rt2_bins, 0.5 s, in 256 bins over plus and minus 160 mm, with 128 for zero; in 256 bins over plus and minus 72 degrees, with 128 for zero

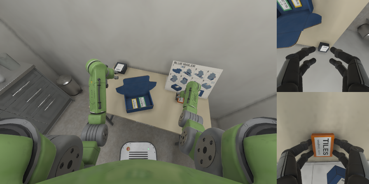R 550 -421 820, 13 -4 -99, 30 95 0, 54, tips 18 -35 146, 18 35 146, -18 35 146, -18 -35 146. L 582 195 1121, 57 0 -82, 0 100 0, 38, tips 18 27 147, 18 -28 147, -18 -27 147, -18 27 147. Base. Head 0 57. Camera 103 -1 1650, 54 0 -84, 0 -100 0

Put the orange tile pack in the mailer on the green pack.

0 125 160 178 127 128 135 178 128 131 128 128 124 127 128 125 127 128 132 127 128 128 128 128 128 128 177 128 128 128 128 128 128 128 128 128 128 128 128 128 128 128 128 128
